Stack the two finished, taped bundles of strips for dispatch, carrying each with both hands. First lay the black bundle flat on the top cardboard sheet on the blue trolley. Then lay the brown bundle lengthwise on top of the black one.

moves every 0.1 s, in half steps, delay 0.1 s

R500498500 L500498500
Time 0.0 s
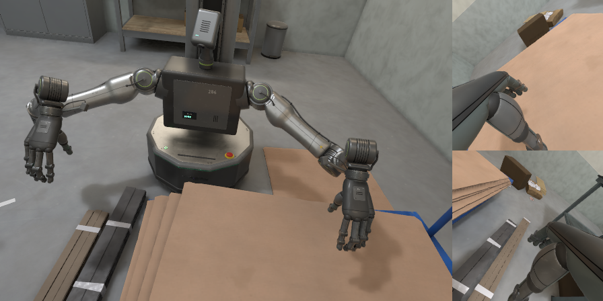C538 R379665423500600500494500400114t518487647i525624648m505625649r485625645l467623622e332664496 L607665379500600500506500600114t518513647i525376648m505376649r485375645l467377622e634667462

Lt500502500i500497499m500499500
Lt500510496i500488495m500493497r500497498l500499499
R499498503 Lt499519490i500478486m500484490r500492495l499493496
Lt500524484i500476481m500473482r500482488l498484488
Lt501520484i500483484m500478481r500474481l498479483
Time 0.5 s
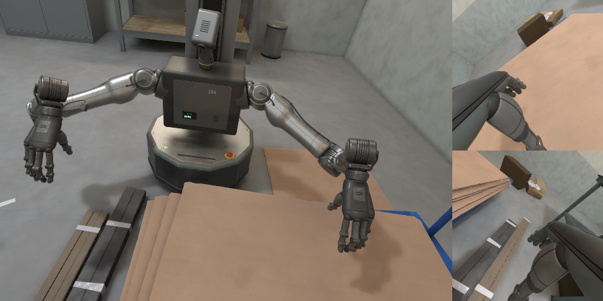C538 R379665423500600500494500400114t518487647i525624648m505625649r485625645l467623622e332664496 L607665379500600500506500600114t518523643i525364643m505368645r485371642l467377622e634667462

Lt501512488i500492491r500481484l498481482
Lt497505494i500496495m500496494
Lt499502497r500496496l499495494
Ll499497496
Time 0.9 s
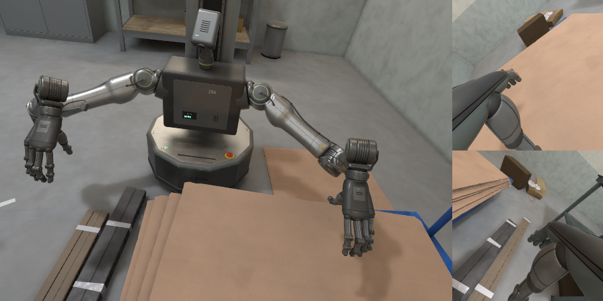C538 R379665424500600500494500400114t518487647i525624648m505625649r485625645l467623622e332664496 L607665379500600500506500600114t518543626i525347627m505346626r485347624l464353602e634667462

Rt500498500i500503499m500501500
Rt500490496i500512494m500507496r500503498l500501499
Rt499481490i500520488m500517490r500508495l499507496
Rt502475483i500524482m500526482r500518488l498516488
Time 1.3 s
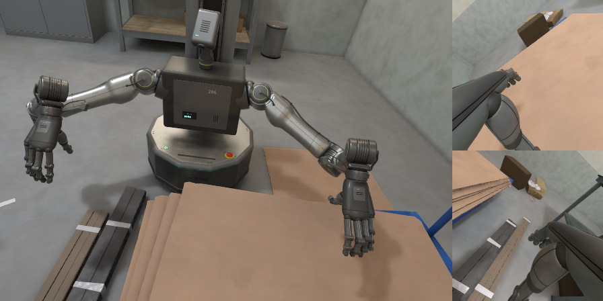C538 R379665424500600500494500400114t518481645i525630646m505629647r485627644l467622623e332664496 L607665379500600500506500600114t517544625i525346625m505346626r485345622l464352600e634667462

Rt501480485i500519482m500523482r500526481l498521483
Rt500488489m500512488r500519484l498519482
Rt496495494i500505494m500504494
Rr500504496l499505494
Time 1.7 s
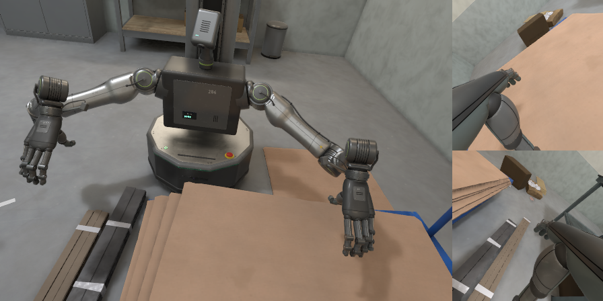C538 R379665424500600500494500400114t519458628i525653627m505654628r485651626l465643606e332664496 L607665379500600500506500600114t517544625i525346625m505346626r485345622l464352600e634667462

Rt500499498l499503496
R500496500 L499496503
R500490500e502496496 L499490503e497494499
R500480500t501500500e503488498 L499480503e497484499
R501470502e502476499 L500468500e497474499
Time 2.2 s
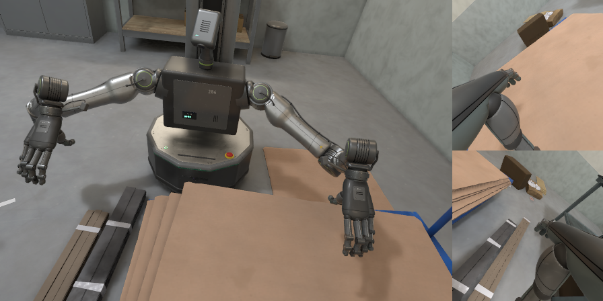C538 R379664423500600500494500400114t517456625i525655625m505654626r485655622l464648600e332664496 L607665379500600500506500600114t517544625i525346625m505346626r485345622l464352600e634667462

R499460503e502466499 L500460500e497464499
R499450503e503456498 L500450500e496456498
R499440503e502448496 L501440502e498448497
R500434500e503446493 L501434502e497444495
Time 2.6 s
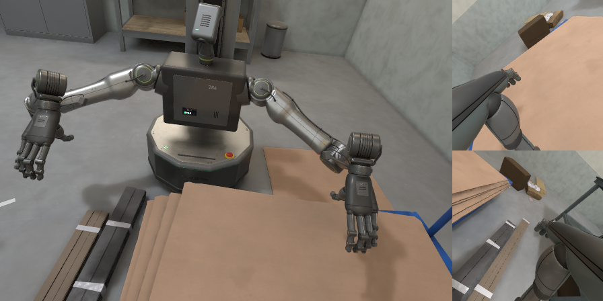C538 R379659424500600500494500400114t518456625i525655625m505654626r485655622l464648600e332658496 L607660379500600500506500600114t517544625i525346625m505346626r485345622l464352600e634661462

R500436500e503446493 L501436502e497444495
R500442500e504450495 L498440501e498446497
R501442502e502448496 L498442501e496446498
R501440502e502446496 L498438501e496444498
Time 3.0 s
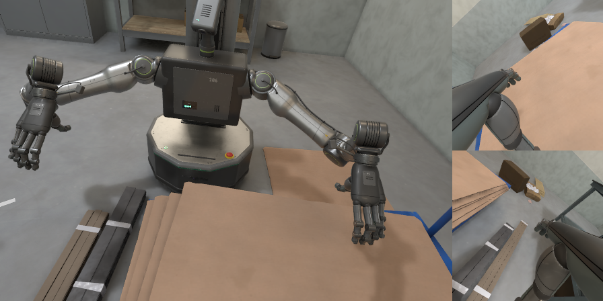C538 R379648423500600500494500400114t518456625i525655625m505654626r485655622l464648600e332648495 L607648379500600500506500600114t517544625i525346625m505346626r485345622l464352600e634651462

R499438503e502446496 L501438502e498444497
R498446501e503452498 L501446502e499450498
R498446501e503452498 L501446502e497452499
R500448500e503454498 L500448500e497452499
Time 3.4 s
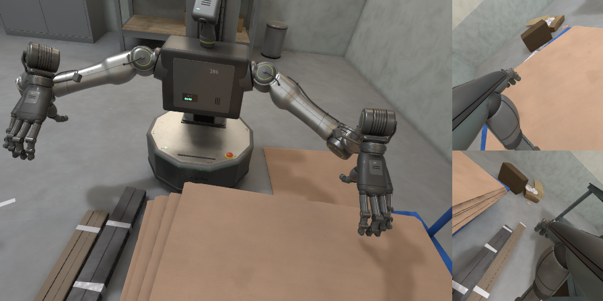C538 R379638424500600500494500400114t518456625i525655625m505654626r485655622l464648600e332638495 L607639379500600500506500600114t517544625i525346625m505346626r485345622l464352600e634642462

R501444502e503450498 L500444500e496448498
R501442502e503448498 L500442500e496446498
R501440502e502446496 L499440503e496444498
R499438503e502446496 L499438503e498444497
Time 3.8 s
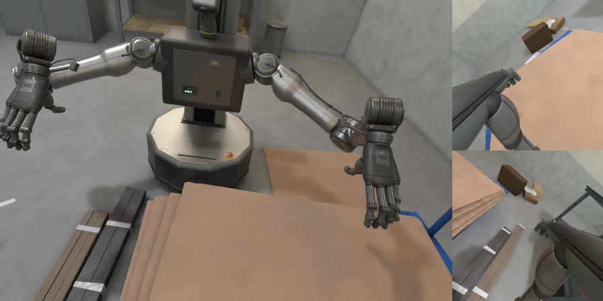C538 R379629423500600500494500400114t518456625i525655625m505654626r485655622l464648600e332629495 L607630379500600500506500600114t517544625i525346625m505346626r485345622l464352600e634633462

R499442503e502450496 L499442503e498448497
R498446501e502452496 L501446502e498450497
R500450500e503456498 L501448502e497452499
R500448500e503454498 L501446502e497450499
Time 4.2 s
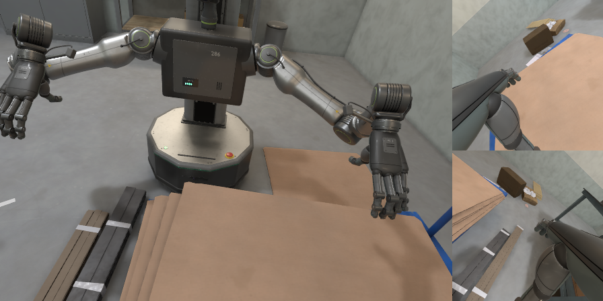C538 R379620424500600500494500400114t518456625i525655625m505654626r485655622l464648600e332620495 L607620379500600500506500600114t517544625i525346625m505346626r485345622l464352600e634623462

R501446502e503452498 L500444500e496448498
R499442503e502448496 L500442500e496446498
R499440503e502446496 L498440501e496446498
R499440503e502446496 L499440503e496446498
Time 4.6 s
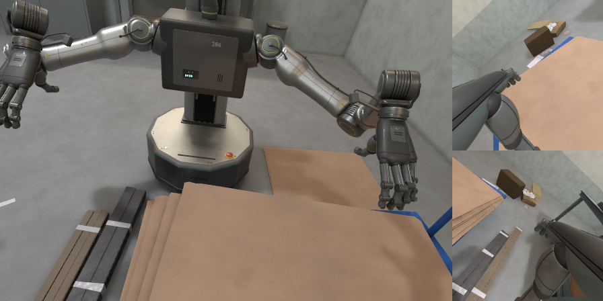C538 R379611423500600500494500400114t518456625i525655625m505654626r485655622l464648600e332611495 L607611379500600500506500600114t517544625i525346625m505346626r485345622l464352600e634614462

R499442503e502450496 L499442503e496448498
R501446502e504452495 L501446502e496450498
R500444500e504452495 L501444502e496448498
R500444500e504450495 L501444502e496448498
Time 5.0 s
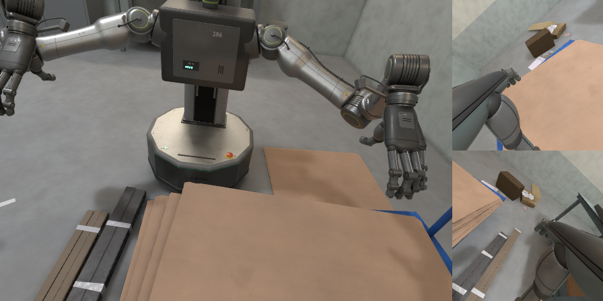C538 R379602424500600500494500400114t518456625i525655625m505654626r485655622l464648600e332601495 L607602379500600500506500600114t517544625i525346625m505346626r485345622l464352600e634605462

R499448503e503452498 L499448503e497450499
R499456503e503460501 L499456503e498456501
R499466503e503470501 L499466503e497468499
R499478503e503482498 L501478502e496480498
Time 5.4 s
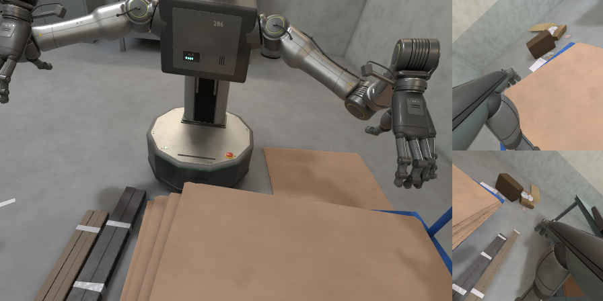C538 R379593423500600500494500400114t518456625i525655625m505654626r485655622l464648600e332592496 L607593379500600500506500600114t517544625i525346625m505346626r485345622l464352600e634596462

L500488500
hold
hold
hold
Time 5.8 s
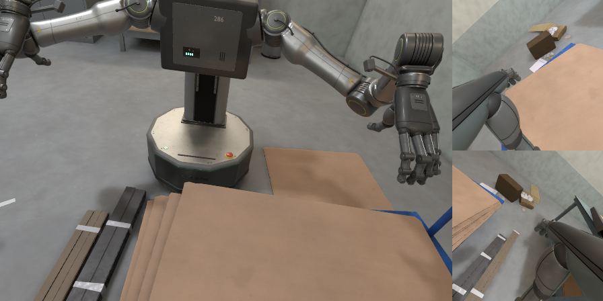C538 R379591424500600500494500400114t518456625i525655625m505654626r485655622l464648600e332590496 L607591379500600500506500600114t517544625i525346625m505346626r485345622l464352600e634593462

hold
R500506500502502499500t500503502i500497503m500498503r500497503l501497504 L501508509501500497500t501497502i500502503m500502503r500503503l501503504
R502520499503504498500t500507505i500494506m500494506r500494506l502494507 L501524516501500494500t501493505i500506506m500506506r500506506l502506507
R503546498506510494500t500509509i500491508m500491508r500491508l503492509 L504552531504502488500t501491509i500509508m500509508r500509508l502508509
R503570498507514493500t500511509i500490509m500490509r500490509l502491509 L505576547506502484500t500490509i500511509m500510509r500510509l502509509
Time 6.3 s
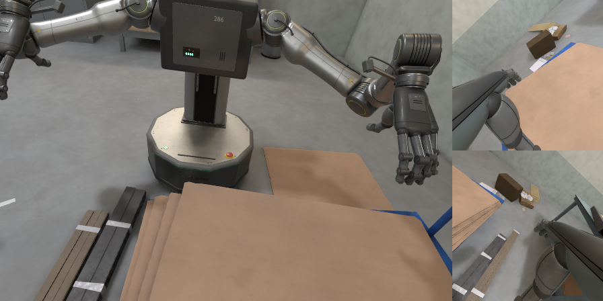C538 R379592423500600501493501400114t518459627i525652628m505652629r485652625l465645604e332591496 L607593380501600500506499600114t518541627i525348628m505348629r485348625l465355604e634594463

R504590499510518490500t500511509i500489509m500490509r500489509l501490509 L508596565507504478500t500489509i500511509m500510509r500511509l501510509
R504600499511520488500t500510506i500489508m500489508r500489508l500495504 L510606575507504478500t500491506i500511508m500511508r500511508l501506505
R506606501511522488500t500506504i500495504m500495504r500494504l500496504 L511608584507504478500t500494504i500510507m500506504r500506504l500505504
R506608501509524489500t500504502i500495503m500495503r500496503 L512608589507504478500t500496502i500504504m500505504r500505504l500504503
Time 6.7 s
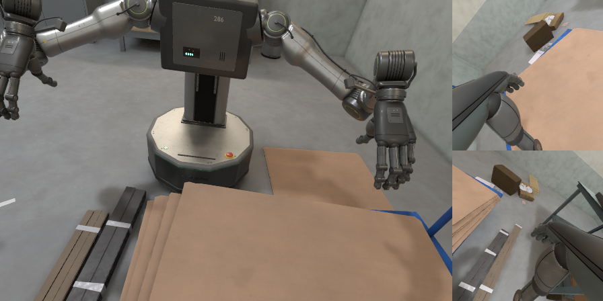C538 R379603423505600505485506401114t518471638i525640638m505641639r485640635l467635614e336602497 L608605387511599503507496600114t518529638i525360638m505359639r485359635l467365614e637604471

R506608501510524490500t500502501i500497502m500497502 L510604593507502478500t500497501i500503502m500504503r500504503
R507606503510526490500t500500501i500498501m500499501 L509604595505502479500t500497502r500503502
R508606504510526490500t500503500i500494503m500496501 L508602598505502482500t500499500i500505501m500504501
R508606504510528490500t500498499i500500501m500499501 L508600601505502482500t500505497i500500501m500501500
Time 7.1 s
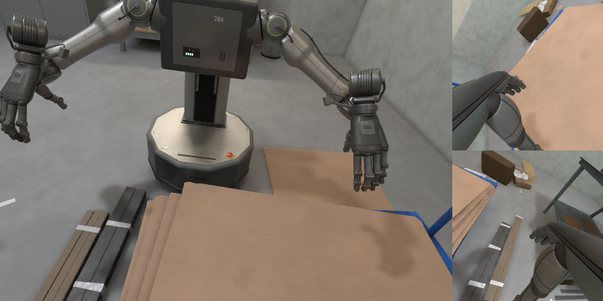C538 R381624423514598511471515405114t518477641i525634642m505634644r485635639l467632616e342618499 L611625404525597506508491599114t518522642i525368644m505367645r485367641l467370617e641615486

R509608506509528492500t500502500m500499500 L507598604504502485500t500499500i500499500
R510608508509530492500t500500501i500502499m500501500 L506596605505502487500t500494502i500500499m500501500
R510608510510530493500t500501501 L504596606505502489500t500486505i500505501m500503501
R511610512510530493500m500501500 L501594605503502491500t500502499i500499500m500499500
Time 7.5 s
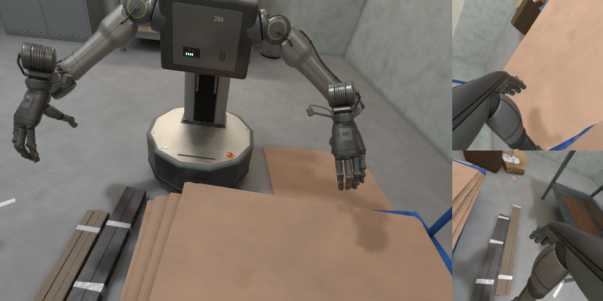C538 R383642424522597514457522412114t518478642i525633644m505633644r485635639l467632616e351633503 L612642421534594508508489599114t518521642i525369644m505369645r485367641l467370617e643625503

R513612515511532495500 L499596605504502492500t500503499i500497499
R516612516511532495500 L496596604t500505499i500497500
R517614518512534497500 L490596603i500499500
R518614519512536497500 L486596601t500501500
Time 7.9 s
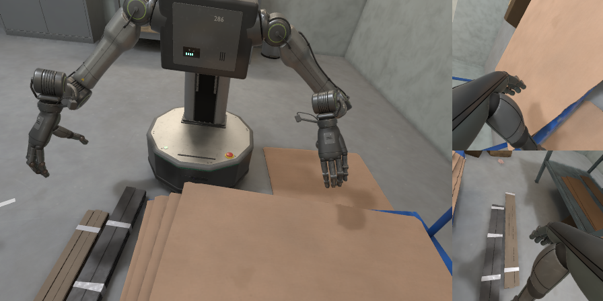C538 R385661426528595515443529423114t518478642i525633643m505634644r485635639l467632616e362646509 L612659439539592509509486599114t518520643i525368644m505368645r485367641l467370617e641635523

R520616523513536498500 L480598598502500503500i500501500
R524620528514538500500 L476600596503498505500
R526622531516538502500 L470604591503498508500
R530624533517538503500 L465606584501498512500
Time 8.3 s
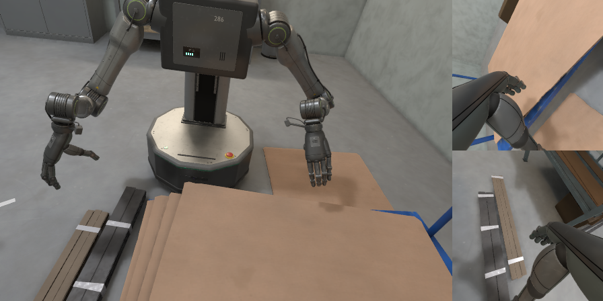C538 R388680430534593516429536440114t518478642i525633643m505634644r485635639l467632616e376657514 L609675455538592510509485599114t518520643i525368644m505368645r485367641l467370617e632645546

R532624536518538505500 L458610577500498514500
R534624540517538508500 L452610569500498517500
R536622543518538509500 L443612555498498518500
R539620546517536510500 L438614544497496521500
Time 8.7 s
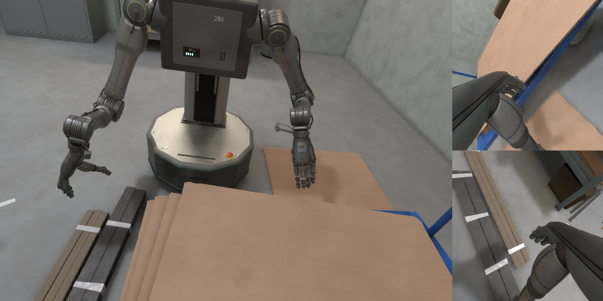C538 R393701435536592518417540461114t518478642i525633643m505634644r485635639l467632616e392666519 L602694468531595511509485599114t518520643i525368644m505368645r485367641l467370617e615653567

R541618547518534512500 L433616529496496522500
R543614549516532513500 L429616517494496523500
R543608549516530516500 L426616502493496522500
R543602549516526516500 L427616492492496520500
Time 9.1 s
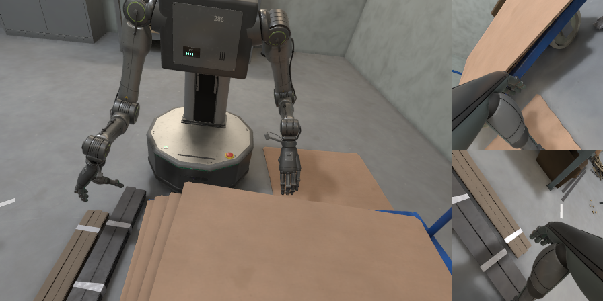C538 R400722443534592520409538483114t518478642i525633643m505634644r485635639l467632616e408671523 L591714474519598510508488599114t518520643i525368644m505368645r485367641l467370617e596660578

R541596550515524519500 L426614480490498517500
R541590550513520520500 L427612470488498515500
R540584548511516519500 L428608462487498513500
R539576544510512518500 L431602455487496509500
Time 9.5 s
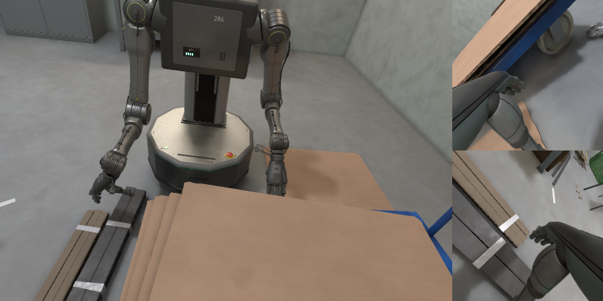C538 R406739451528593524404529500114t518478642i525633643m505634644r485635639l467632616e421672525 L578733471508599506508494599114t518520643i525368644m505368645r485367641l467370617e579665577

R533564538507510517500 L439590457487498506500
R527552530506508515500 L450574462488498503500
R518536524503504512500 L465552470
R513522515503502508500 L478534479493498500500
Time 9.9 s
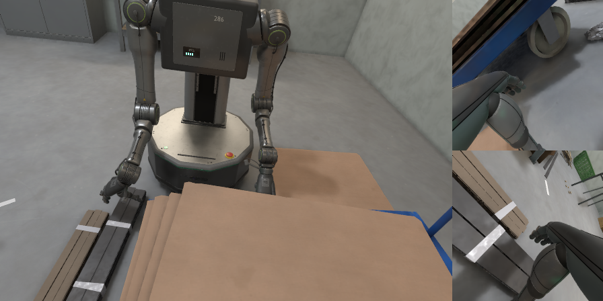C538 R412751458520594527402519508114t518478642i525633643m505634644r485635639l467632616e430673525 L568750464504600499507501600114t518520643i525368644m505368645r485367641l467370617e567669570

R506512508 L488518489
hold
L499500498
hold
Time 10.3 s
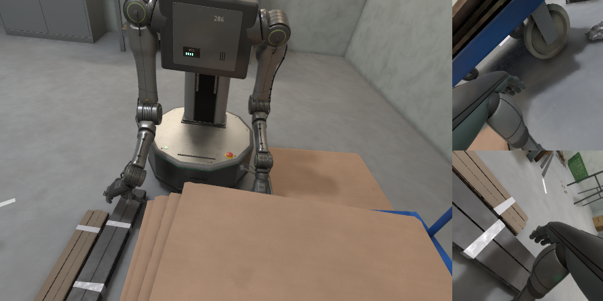C538 R413754460517594528402515509114t518478642i525633643m505634644r485635639l467632616e432672525 L565754461504600496506503600114t518520643i525368644m505368645r485367641l467370617e565670567

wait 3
R500496500
L502496499
hold
hold
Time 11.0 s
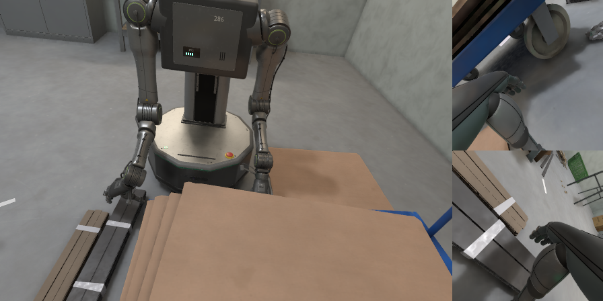C538 R413754460517594528402516509114t518478642i525633643m505634644r485635639l467632616e432672525 L565754461504600496506504600114t518520643i525368644m505368645r485367641l467370617e565670567

hold
R496510505
R495524511500502500500t500502501i500499501m500498501r500498501l500498501
R493544512t500506503i500495503m500495503r500494503l500495504
R495558511t500509505i500492505m500491505r500491505l500493505
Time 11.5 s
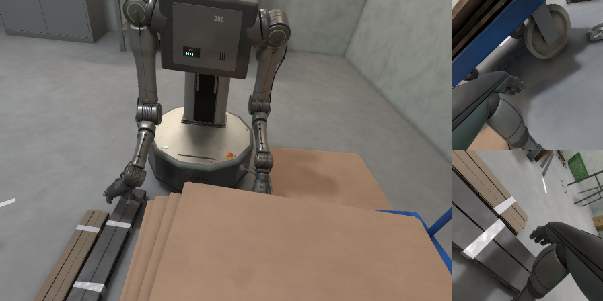C538 R413755461517594528402516509114t518479642i525633643m505633644r485634640l467631617e432672525 L565754461504600496506504600114t518520643i525368644m505368645r485367641l467370617e565670567

R496564508500502500500t500510505i500490505m500490504r500490504l500491506
R498562504t500510503i500489503m500489502r500489502l500491505
R498548501t500510501i500488501m500489500r500489501l500492504
R498534501t500508500i500490500m500489500r500489500l500494503
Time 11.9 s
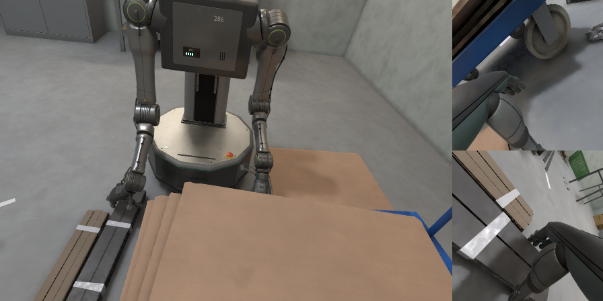C538 R412765462518594528402516510114t518490648i525621649m505621649r485622645l466621624e430672522 L565754461504600496506504600114t518520643i525368644m505368645r485367641l467370617e565670567

R500518500i501500500m500490500r500490500l500498501
Rt501507502i500497501m500499501r500496500l501498501
Rt502520503i500492501m500498500l501496502
Rt502532502i499486501m500495500r500497500
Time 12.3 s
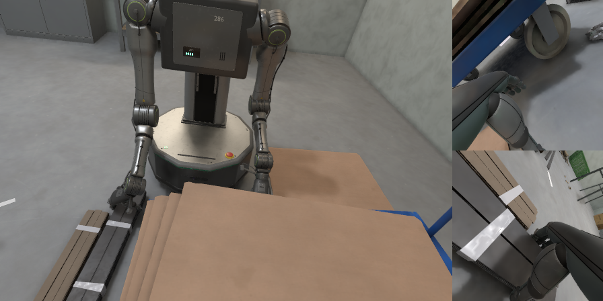C538 R412770462518594528402515510104t517493647i525616649m505614649r485612644l467615626e429671519 L565754461504600496506504600114t518520643i525368644m505368645r485367641l467370617e565670567

Rt502534502i500485502m500493500
Ri500484502m500492500
Rt502531501r501494501
hold
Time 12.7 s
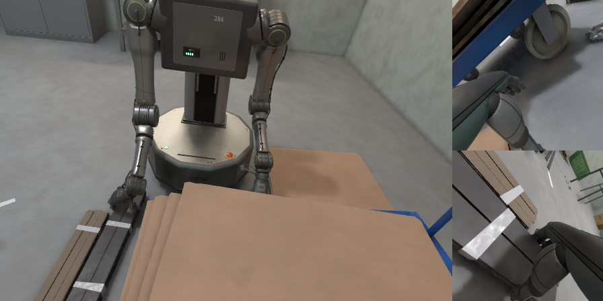C538 R412770462517594528402515510101t517497648i525616649m504615649r485614644l467612628e430671519 L565754461504600496506504600114t518520643i525368644m505368645r485367641l467370617e565670567

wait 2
R500502510
R497502521499500498500
R494502541500498500500
R490504564500496500500
R482504592502492499500
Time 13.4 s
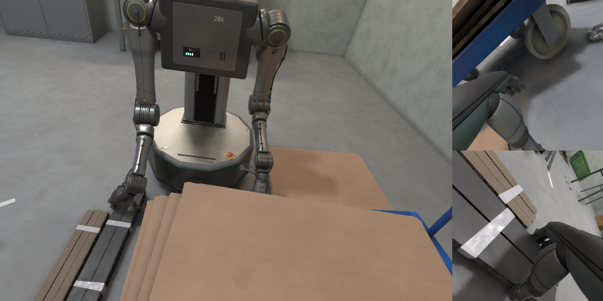C538 R412769465517595527402515508101t519497648i526616649m505615649r486613644l467612628e430672522 L565754461504600496506504600114t518520643i525368644m505368645r485367641l467370617e565670567

R475504609500488500500
R464504626500484500500t498529501i499482502m500491500r500495501
R456504638500482500500
R451504645500480500500t494529501
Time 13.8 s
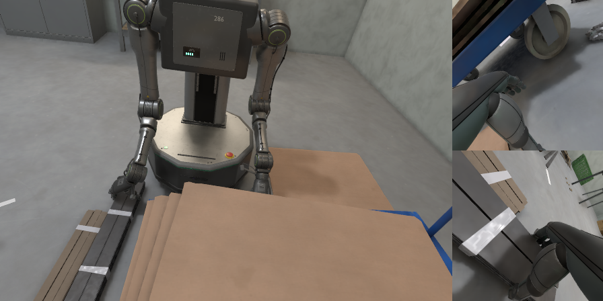C538 R407769481516595528401516502101t522497648i525616649m504615649r485613645l467612628e431674539 L565754461504600496506504600114t518520643i525368644m505368645r485367641l467370617e565670567

R447504647501480502500
R447504647501480502500t492530501m501492500r500497500
R446504645501480502500
R446504645500480500500t491529501r501497500
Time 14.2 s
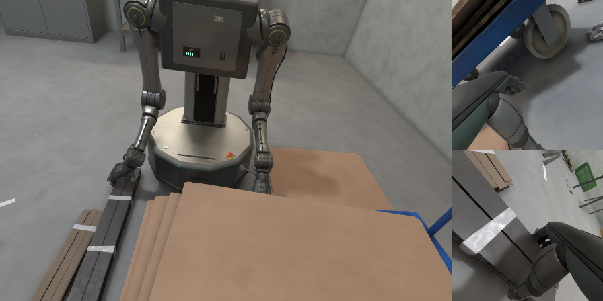C538 R399769504513595530402516492101t522497648i525616649m504615649r485612645l467612628e429673562 L565754461504600496506504600114t518520643i525368644m505368645r485367641l467370617e565670567

R444504646500482500500
R446504648500482500500t490530501r501496500
R446504652503484501500
R448502651502484499500t489530500i500482502m501492500
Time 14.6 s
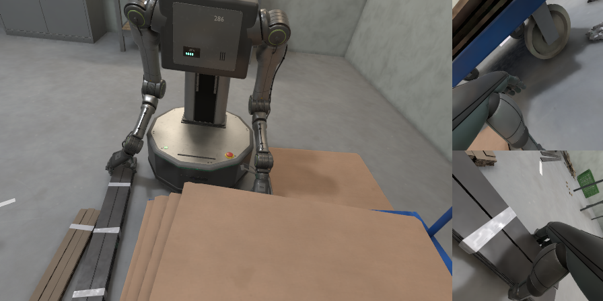C538 R391770523510595530402515484101t522497648i525616649m505614649r486612645l467612628e426668582 L565754461504600496506504600114t518520643i525368644m505368645r485367641l467370617e565670567

R446502652502486499500
R446502652502486499500t488530500r500496500
R445502651502486499500
R443502647502486499500
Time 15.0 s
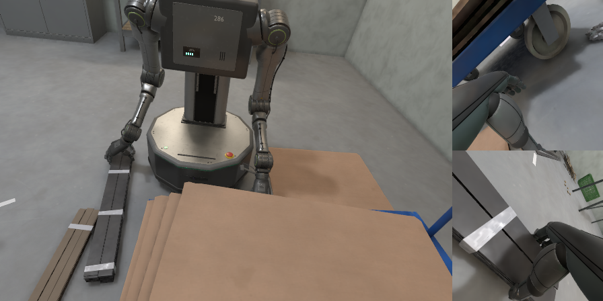C538 R381770549507595531404515477101t521497648i525616649m505615649r485612644l467612628e422660599 L565754461504600496506504600114t518520643i525368644m505368645r485367641l467370617e565670567

R440502647502486499500t487529500i501482502r501495501
R437502646502486499500
R435502646501486497500
R428500643502484496500r500496500
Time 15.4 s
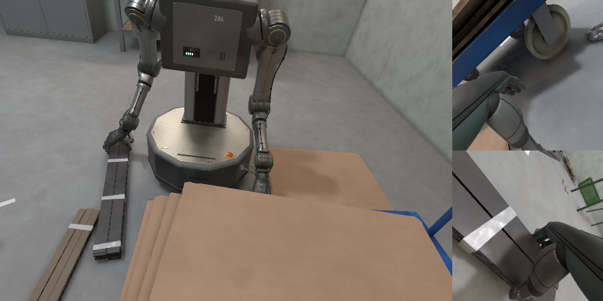C538 R371770570504595531405514471101t519497648i526616649m505615649r486612645l467612628e416651612 L565754461504600496506504600114t518520643i525368644m505368645r485367641l467370617e565670567

R422500638502484496500
R420500622502484496500
R423500603501484497500 L500500500
R436500577503484498500
